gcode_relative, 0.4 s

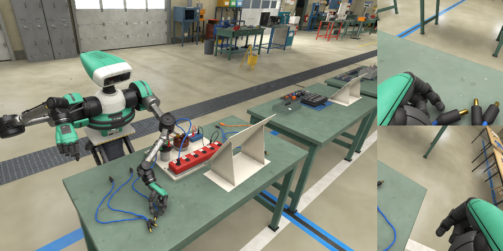R 465 -324 320, 1 1 -100, 99 -14 1, 16, tips 15 25 124, 16 68 125, 6 44 74, -10 40 66, -21 39 60. L 679 -81 13, 42 -49 -76, -74 -67 2, 15, tips 17 -26 124, 17 -67 125, 7 -43 68, -10 -40 59, -22 -41 54. Base. Camera 1362 -486 917, -67 57 -48, 63 77 4

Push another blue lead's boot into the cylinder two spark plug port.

T1 G91 G1 X0.0 Y0.0 Z0.0 A0.0 B0.0 C0.0 S15.1
T2 G91 G1 X-0.2 Y-1.3 Z-0.4 A0.0 B-0.1 C1.8 S18.5
T2 M100 (thumb) -1.0 -0.3 0.3
T2 M100 (index) -1.2 -1.2 0.3
T2 M100 (middle) -0.5 0.2 3.1
T2 M100 (ring) 0.1 0.1 2.9
T2 M100 (little) -0.3 0.2 2.3
